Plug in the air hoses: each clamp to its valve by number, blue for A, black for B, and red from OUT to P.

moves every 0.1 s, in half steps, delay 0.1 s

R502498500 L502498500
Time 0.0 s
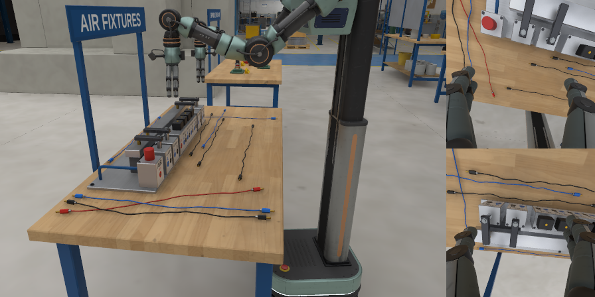C522 R474580693500600500502500400126t500425646i512574647m488574647e549549692 L457568562500600500498500600126t500575645i512426647m488426647e532536561

hold
hold
L504498498
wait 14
R506498498500500502500t500501500i500499500m500499500 Lt500499500i500501500m500501500
R514504494500502508500t500509500i500491500m500491500 L506500500500508502500t500491500i500509500m500509500
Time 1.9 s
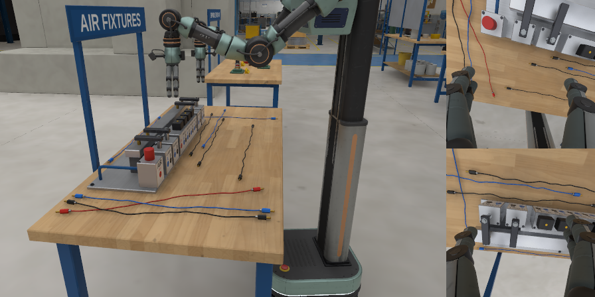C522 R474580693500600500502500400126t500425646i512574647m488574647e549549692 L457568562500600500498500600126t500575645i512426647m488426647e532536561

R526514491502504514500t500512500i500488500m500488500 L508504500500516504500t500488500i500512500m500512500
R542528487505504524500t500511500i500489500m500489500 L514510500500526508500t500489500i500511500m500511500
R555538482505506534500t500508499i500490499m500490499 L518514499500536510500t500491500i500511500m500511500
R567546476505508542500t500507500i500489500m500489500 L522516499500544512500t500493500i500511500m500511500
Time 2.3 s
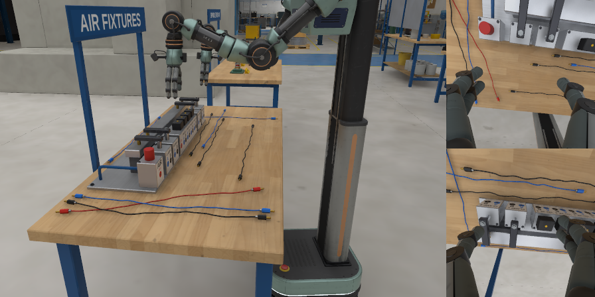C522 R480585691487599502499502400107t500437646i512561647m488561647e559554693 L458570562496600500513500599108t500563646i512438647m488438647e535538561

R571548475504508544500t500506500i500489500m500489500 L522516499498548512500t500494500i500511500m500511500
R573552471504508546500t500506500i500488500m500488500 L522518499496550512500t500494500i500511500m500511500
R569552474504508546500t500507500i500489497m500489497 L520518499497548514500t500494499i500511497m500511497
R569554474502508546500t500507500i500489493m500489493 L518522499497550514500t500493499i500511493m500511493
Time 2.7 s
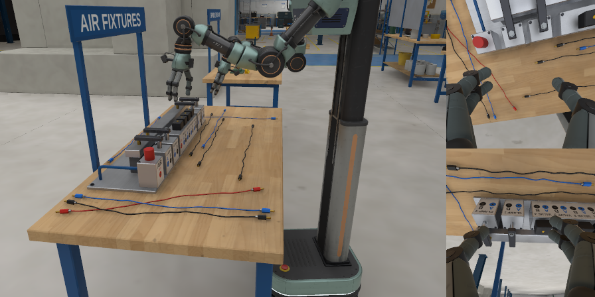C522 R493595686457590507492504400087t500445646i512548647m488548647e591560691 L462574563488599501545504589087t500555646i512451647m488451647e542545561

R567550476502508546500t500508500i500488487m500488487 L520520499495550514500t500492500i500512488m500512488
R559542478501508540500t500509497i500488486m500488486 L520518499492550512500t500491498i500512486m500512486
R551536482501506534500t500509494i500489490m500489490 L520520499491550514500t500491495i500511490m500511490
R536526487501504524500t500509491i500490495m500490495 L518520501491550514500t500491492i500511495m500511495
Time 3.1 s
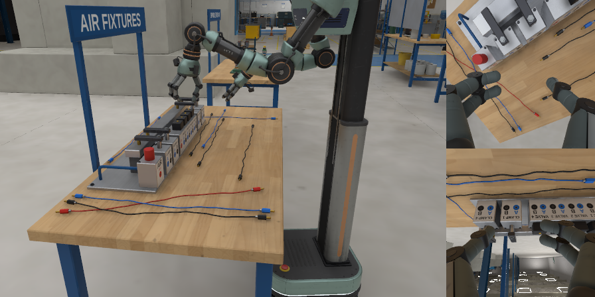C522 R506605681433573511485501401061t500454645i512532633m488532633e622555679 L465578563479598503573514567061t500546645i512467634m488467634e550551562

R522516491501502516500t500510488i500490499m500490499 L520520501491548514500t500490488i500510498m500510498
R508506496t500511489i500495500m500495500 L520520501489548514500t500489488i500506499m500506499
R504502500500500504500t500510492i500495500m500495500 L520520499487548514500t500490492i500505500m500505500
R502498500t500507497i500497500m500497500 L520520501487548514500t500493496i500503500m500503500
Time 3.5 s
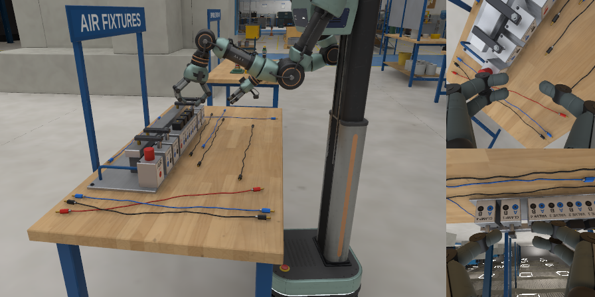C522 R509608680426566512484500401038t500468631i512523631m488523631e630552674 L469583563470595505590527536038t500532632i512477630m488477630e559555562

Rt500506499 L520518501487546516500t500494499
Rt500505500 L522520499485546517500t500495500
Rt500505499 L520520499485544517500
Rt500509497i500494498m500494498 L520520501485542515500t500493498i500504498m500504498
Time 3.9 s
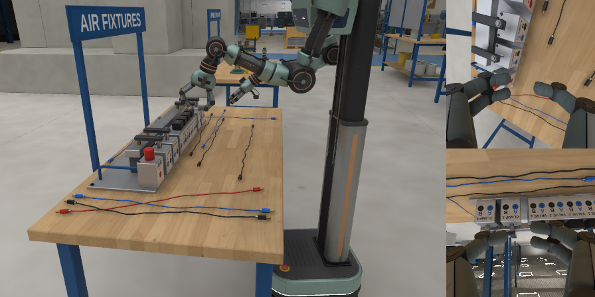C522 R509608680426566512484500401028t500475629i512520631m488520631e631551674 L473587563461592506592539501029t500525629i512479631m488479631e569559562

Rt500501500i500499500m500499500 L520518501483540515500t500497500i500501500m500501500
Rt500507497i500494497m500494497 L520520501481538517500t500495497i500505498m500505498
Rt500499502i500503501m500503501 L520520501481538517500t500490495i500509496m500509496
L522520501481538515500t500500501i500498501m500498501
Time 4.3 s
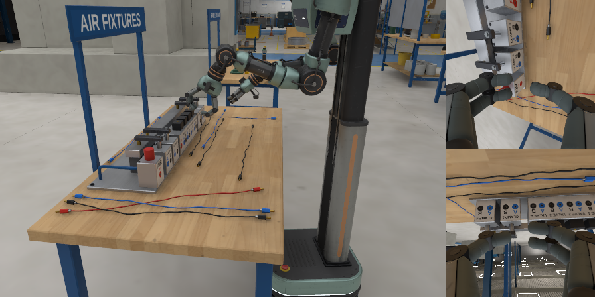C522 R509608680426566512484500401019t500481628i512516629m488516629e630551674 L476591563453588507583547470021t500520628i512482629m488482629e579561562

L522518499479536515500i500496502m500496502
L520520499479534515500
L520520501477536515500
L520520501475536515500
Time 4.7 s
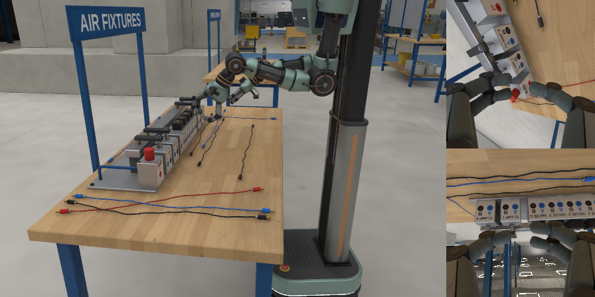C522 R509608680426566512484500401024t500479630i512520631m488520631e630551674 L480596563446584507567548443022t500520629i512481630m488481630e588562563

L520520501473534515500
L522520501473536517500
L520518501473536517500
L520520499469538517500
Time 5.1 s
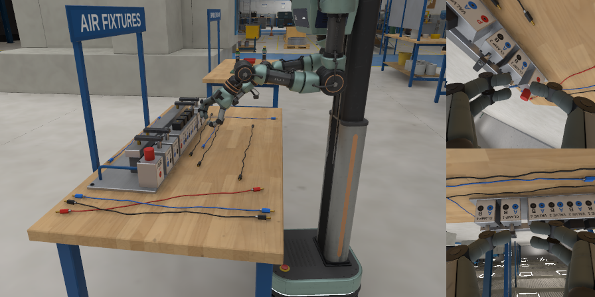C522 R509608680426566512484500401024t500479630i512520631m488520631e630551674 L484600564438579506543540419023t500521629i512480631m488480631e597562564

L520520499467540517500
L520522501467542517500
L520522501467544517500
L518518499467542517500
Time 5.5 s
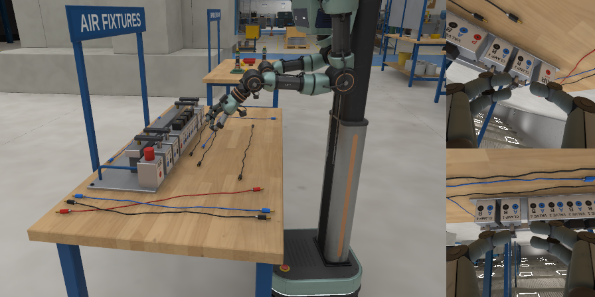C522 R509608680426566512484500401024t500479630i512520631m488520631e630551674 L487604564431572507513523403023t500521629i512480631m488480631e606561564

L516516497469538517500
L514514500474532513500
L510508500482522509500
L504504500492512504500
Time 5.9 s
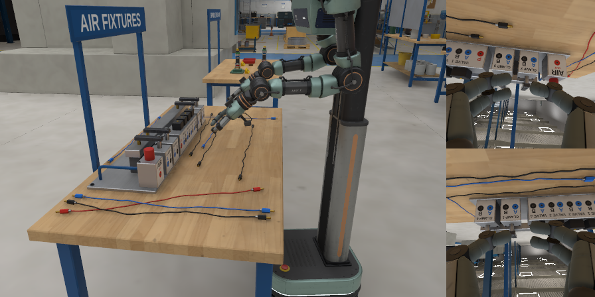C522 R510608680426566512484500401024t500479630i512520631m488520631e630551674 L490608564426567511487502401023t500521629i512480631m488480631e612560560

L500500500498504502500
L500498500
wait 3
L502498500
R502498500
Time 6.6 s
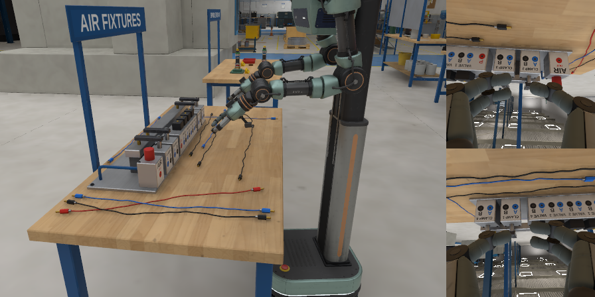C522 R509608680426566512484500401024t500479630i512520631m488520631e630551674 L490608564426566512484500401023t500521629i512480631m488480631e613560559

L502498500
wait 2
B500497499
B501488497
B503475493
B505461489
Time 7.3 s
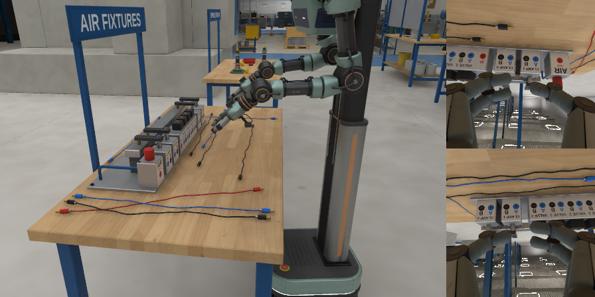C522 R510607681426566513484501401024t500479630i512520631m488520631e631551676 L490608565426566513483501401023t500521629i512480631m488480631e612560561

B506449486
B506441484
B507435482
B507434481
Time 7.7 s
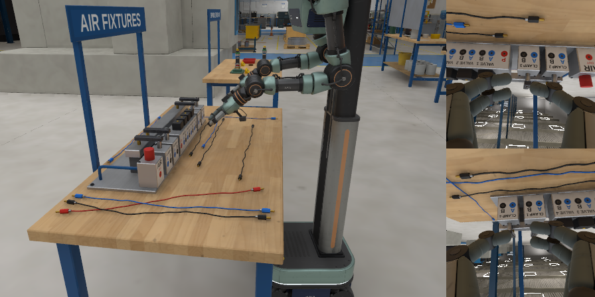C522 R510608705426566515480500402024t500479630i512520631m488520631e630551695 L486608590426566515480500402023t500521629i512480631m488480631e608559581

B507436482
B506442483
B505450485
B504460488
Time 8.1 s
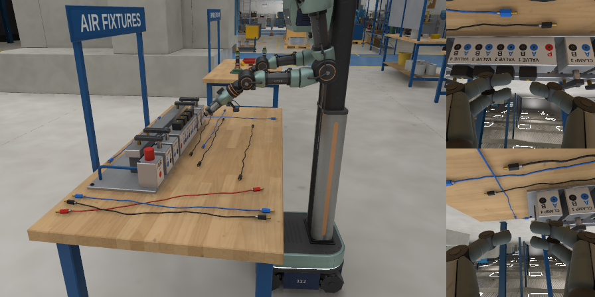C522 R512608737427566519475500403024t500479630i512520631m488520631e632551720 L482608624427566519475500403023t500521629i512480631m488480631e603560607

B503470492
B502484496
hold
hold
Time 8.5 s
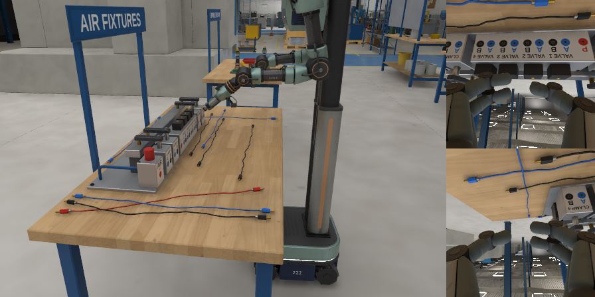C522 R513608754427566521472500404024t500479630i512520631m488520631e633551732 L481608641428566521472500404023t500521629i512480631m488480631e601560620

hold
hold
hold
hold
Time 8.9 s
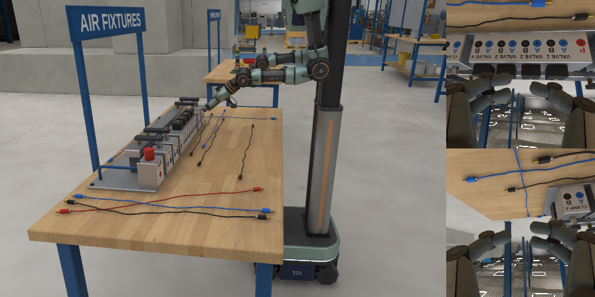C522 R513607751428566521472500404024t500479630i512520631m488520631e633551732 L481608639428566521472500404023t500521629i512480631m488480631e601560620

R500504508494506498500 L500502502504494496500 B500500500
R498508512486516495500 L500508498510484490500
R495514520474526491500 L498514494517472479500
R491520530466534487500 L496518494523464473500
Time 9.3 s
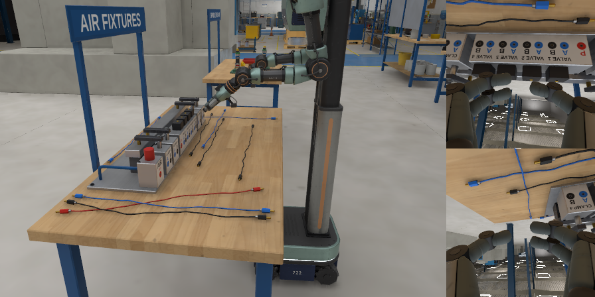C522 R513609754430568522467496406024t500479630i512520631m488520631e632552733 L481609640429568520477504403023t500521629i512480631m488480631e601560621

R489526538461538485500 L496522496525460469500
R490528542461540483500 L496524498525458467500
R490528544463540481500 L496524498525460467500
R490526542467540481500 L496524496523460469500
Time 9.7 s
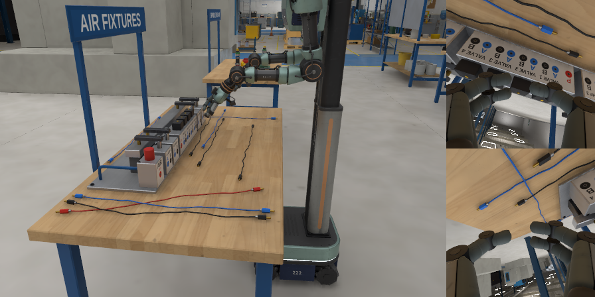C522 R511614761443580519443478421024t500479630i512520631m488520631e623555746 L480614638440579514507523403023t500521629i512480631m488480631e594561623

R489526540469538481500 L498524494519462471500
R491526540471538481500 L498524492517460469500
R491526540473538481500 L498524494515460469500
R491528540475538481500 L496522496513462472500
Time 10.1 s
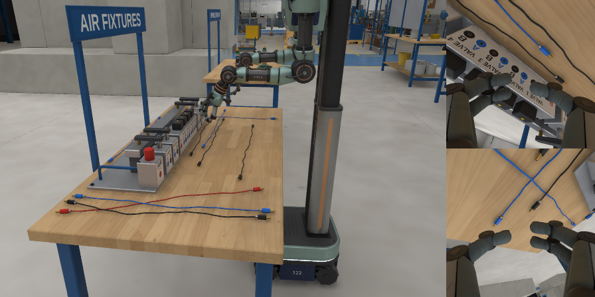C522 R509621770459590513420472447024t500479630i512520631m488520631e612557758 L479619637455588511540531414023t500521629i512480631m488480631e585562623

R491528540477540479500 L496524494511460474500
R491528540479542477500 L496524494509458474500
R491526538481542477500 L498524494507458474500
R489526540483542477500 L498524494505458474500
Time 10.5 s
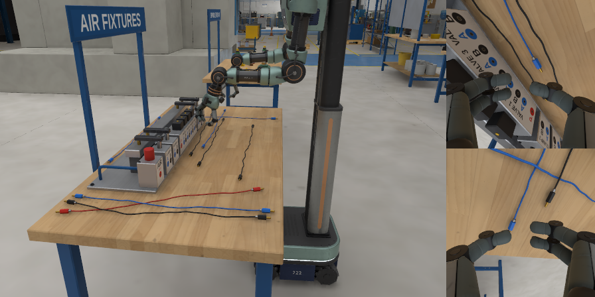C522 R508627778477597507405479477024t500479630i512520631m488520631e599557765 L478625637470595508569527432023t500521629i512480631m488480631e575562623

R491526538487542476500 L498524494503456474500
R491524536489542478500 L496524496501454474500
R495518526493532482500 L496524496499454476500
R497512516498520488500 L498522496497458478500
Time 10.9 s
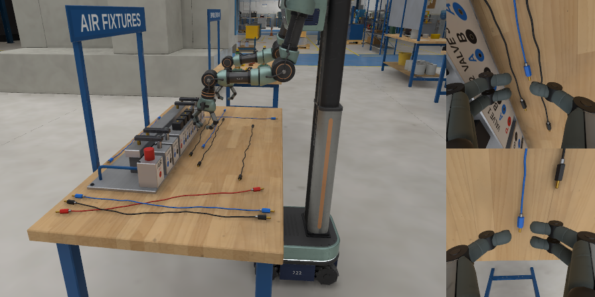C522 R506633786494600501401494508024t500479630i512520631m488520631e584555768 L478630636487599504590513459023t500521629i512480631m488480631e564561624

R500506506500512494500 L500516496497466484500
L500508496498476490500
hold
L502500498500496498500
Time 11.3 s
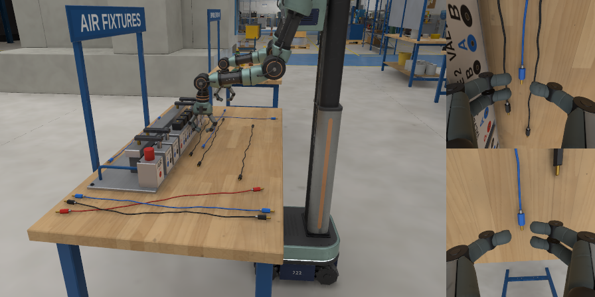C522 R505635789500600500402500519024t500479630i512520631m488520631e579555768 L477634635499600500598501482023t500521629i512480631m488480631e555558625

R502496500
hold
R500500500
R500508498 L500506498500502500500
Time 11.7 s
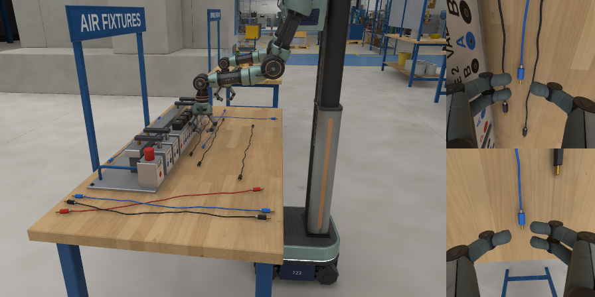C522 R505635789500600500402500519024t500479630i512520631m488520631e579555768 L478635635500600500599500484023t500521629i512480631m488480631e555558625

R500518496 L502518498
R500532494500502500500 L502536496500504500500
R498546494500504500500 L502548494
R498552494500506500500 L502554494500504502500
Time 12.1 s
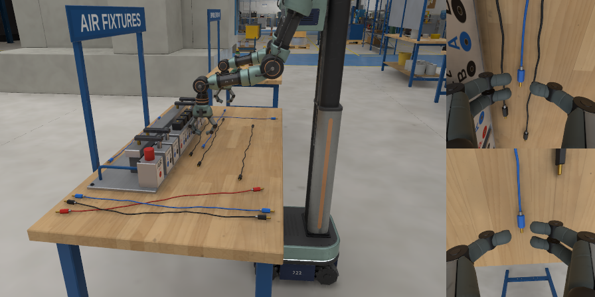C522 R505639788500600500402500519024t500479630i512520631m488520631e577555767 L477639635500600500598500482023t500521629i512480631m488480631e553558625

R498548496 L502550496
R500538498 L502540496
R502528498 L502530498
R502516500 L502518498
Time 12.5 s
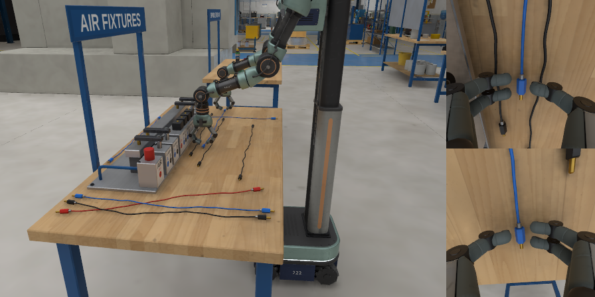C522 R504650788500600500402500522024t500479630i512520631m488520631e571554764 L477649634500600500598500481023t500521629i512480631m488480631e549556624

R502508498 L502510500
R502502498
hold
hold
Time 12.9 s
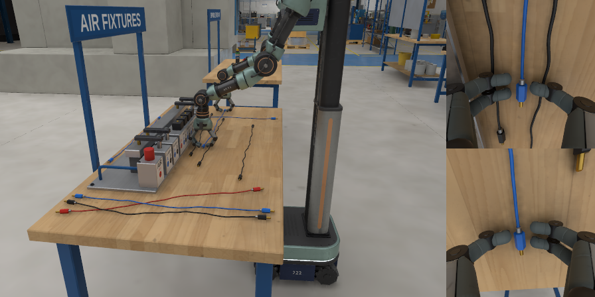C522 R504652788500600500402500522024t500479630i512520631m488520631e569554763 L477652634500600500598500481023t500521629i512480631m488480631e547555624

hold
Rt500506500i500495500m500495500 Lt500493500i500505500m500505500
L502498498
Ri500495500m500495500 Li500505500m500505500
Rt500503500i500495500m500495500 Lt500497500i500505500m500505500
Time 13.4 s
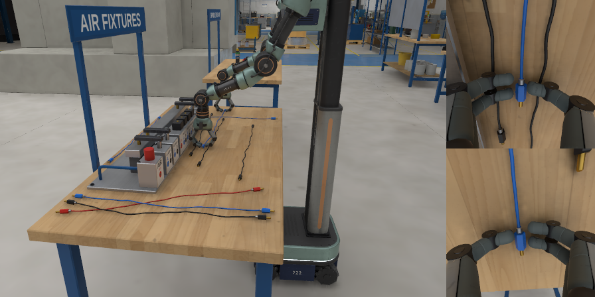C522 R504652788500600500402500522016t500484630i512517631m488517631e569554763 L477652634500600500598500481015t500516630i512484631m488484631e547555624

Rt500502500i500495500m500495500 Lt500498500i500505500m500505500
Rt500503500i500495500m500498500 Lt500497500i500505500m500502500
Rt500498500i500495500m500501500 Lt500502500i500505500m500499500
Ri500495499 Lt500497497i500503498m500504498
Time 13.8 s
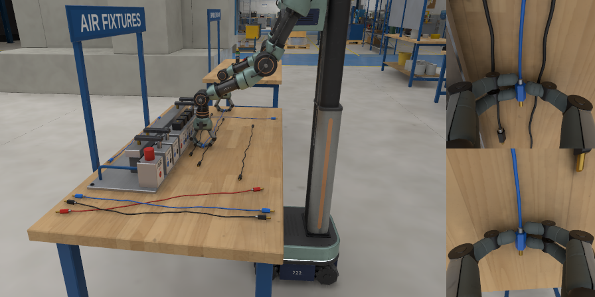C522 R504652788500600500402500522010t500485630i512512631m488514631e569554763 L477652634500600500598500481009t500514630i512488631m488487631e547555624

Rt500509494i500493496m500491495 Li500503498
Rt500520486i500487491m500483490 Lt500495498m500505498
Rt500526480i500483487m500478486 Lt500497499
Ri500482487m500479487
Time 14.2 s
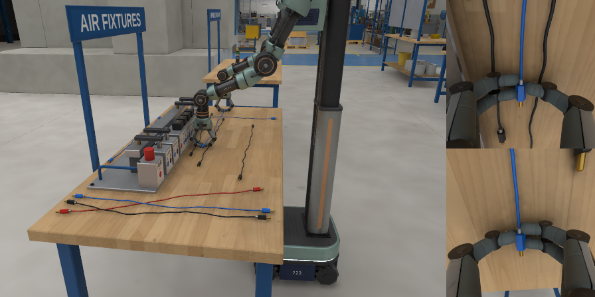C522 R504653788500600500402500522006t500487628i512508629m488512630e569554763 L477652634500600500598500481008t500514629i512490630m488488630e547555624

Rt500523482
Ri500481488 Lm500503499
Rt500523482m500478487
hold
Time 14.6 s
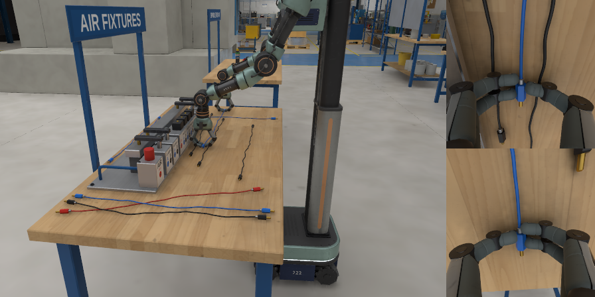C522 R504652788500600500402500522005t500488628i512508629m488512630e569554763 L477652634500600500598500481008t500514629i512490630m488488630e547555624

hold
R502490500 L502492500
R502482498 L502482500
R502464496t500524481i500480487m500477486 L502466502
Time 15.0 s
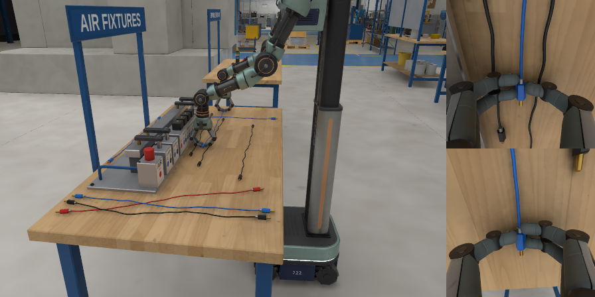C522 R504651788500600500402500522005t500488629i512508629m488512630e569554763 L477651634500600500598500481007t500513629i512490630m488488630e547555624

R502450492 L504452504t500497499m500503499
R500436486500498500500 L506440510500502500500t500496498i500502499m500504498
R499434478500492500500 L506438512500508500500i500503499
R497442466500478500500 L506446510500518500500t500495498m500505498
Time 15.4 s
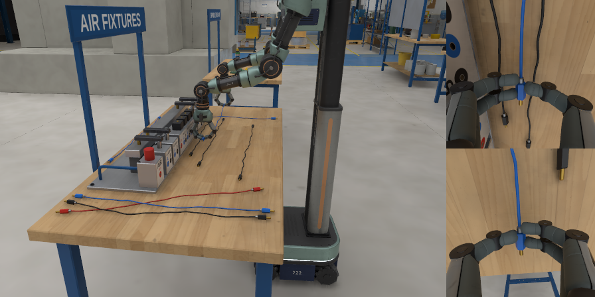C522 R504641786500600500402500520004t500488629i512508630m488511631e575555764 L478641635499600500598501479007t500513629i512490630m488489630e552557625

R494454456500464500500 L508460506500530498500t500495497i500504499
R494464444500452500500 L508472502500544498500t500494496i500504498m500506497
R494470440500446500500 L510482498500552500500t500493496i500505498m500507497
R494472436500442500500 L510486498500556500500
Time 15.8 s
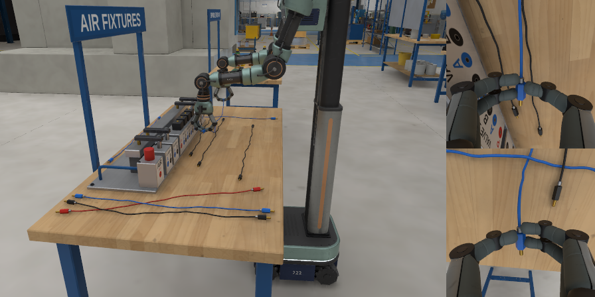C522 R503632776500600500400500493004t500488629i512508630m488511631e579557762 L479634637500600500590500456006t500513629i512491630m488489631e556558626

R496472438500440500500 L512486498500556500500
R496472438500440500500 L510484498500556500500t500491495i500506497m500508496
R494472438500442500500 L512484498500556500500
R494474440500444500500 L510484498500556500500t500490494i500507496m500509495
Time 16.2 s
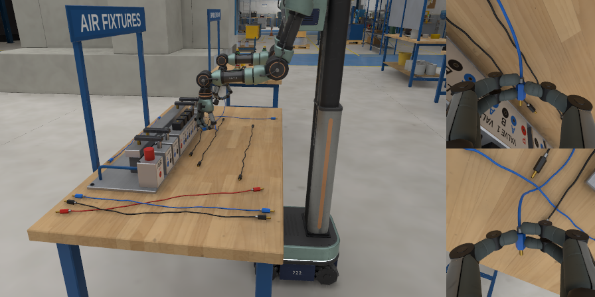C522 R501627763499600500412499452004t500488629i512508630m488511631e580560754 L481631636500600500565500424006t500513630i512491630m488489631e559559626

R494474438500442500500 L510486498500556500500
R494474438500440500500 L510486498500556500500
R494472438500440500500 L510486498500556498500t500489493i500508495m500511494
R496474442500444498500 L510484498500554500500
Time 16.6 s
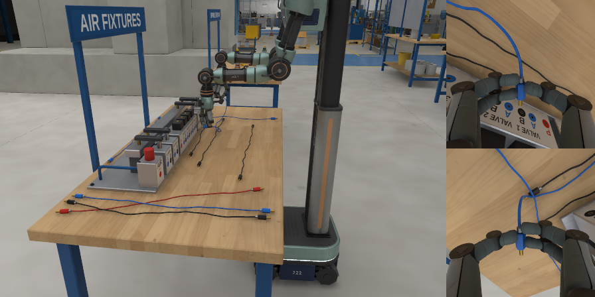C522 R500621751500600500439500420004t500488629i512508630m488511631e580561743 L483628636500600500530500405006t500513630i512491630m488489631e561560626

R494476446500448500500 L510486500500550500500t500488492i500509495
R497482460500460500500 L508490500500538500500
R499486472500474500500 L506492500500526500500t500487491m500512493
R500492486500488500500 L504494500500514500500
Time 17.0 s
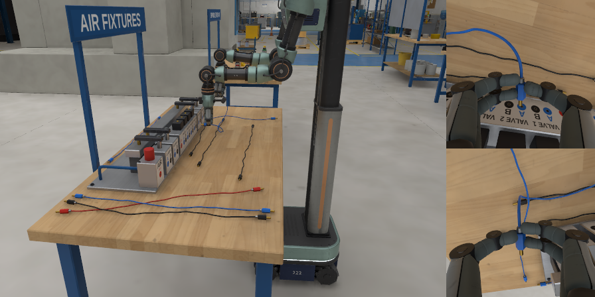C522 R499617741500600500469500405004t500488629i512508630m488511631e578561734 L484626636500600500499500400006t500513630i512491630m488489631e563560626

Lt500486491i500510495
hold
Lt500485490i500511494m500513492
hold
Lt500485489i500512493m500514491 B500503501
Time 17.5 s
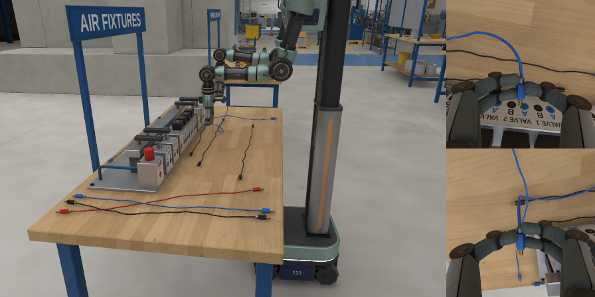C522 R498617740500600500472500404004t500488629i512508630m488511631e578561732 L484626636500600500495500400006t500512630i512491631m488489631e563560626

B501511502
Lt500484488i500513492m500515491 B503522503
B504532505
B505541507
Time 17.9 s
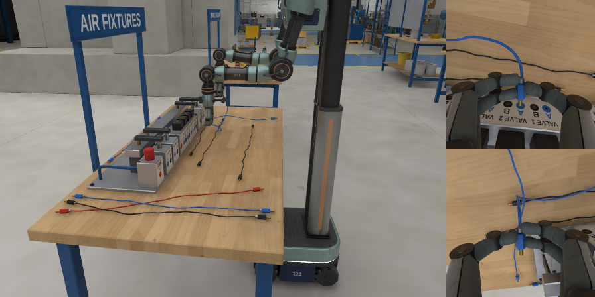C522 R497617737500600499472499404004t500488629i512508630m488511631e577561728 L484625632500600499495499400005t500512630i512491631m488489631e563560622

Lt500482487i500514492m500516490 B506550508
B507558509
B507562510
Lt500482486i500515491m500517489 B507567511
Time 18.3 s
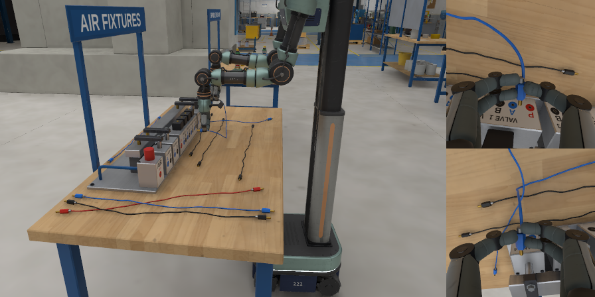C522 R491617714500600500474500403004t500488629i512508630m488511631e571561707 L480626609500600500498500400005t500512630i512491631m488489631e559560601

B507569512
Lt500481485i500515490m500518488 B507570512
B507569512
Lt500480484i500516489m500519488 B508569511
